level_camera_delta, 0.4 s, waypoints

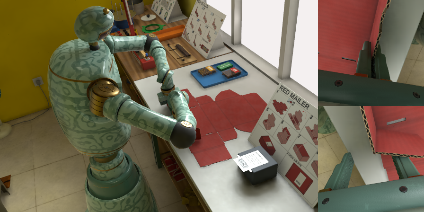R -16 1011 1154, 2 100 0, 97 -2 24, 60. L -55 1007 1349, 7 100 0, -97 7 -24, 3. Base. Camera 1845, -7 58 81, 99 13 0

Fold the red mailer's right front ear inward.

R501495557500500500485 L500501500500501500497 B500500500
